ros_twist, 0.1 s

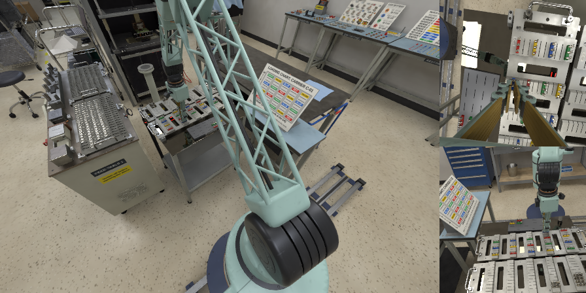R 873 -107 76, -1 0 -100, 100 7 -1, 6. Camera 43 167 795, 53 -36 -77, -56 -83 0

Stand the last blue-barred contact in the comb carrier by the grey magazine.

twist: {linear: {x: -0.004, y: 0.000, z: -0.011}, angular: {x: 0.00, y: 0.00, z: 0.00}}
gripper: {position: 0.000}
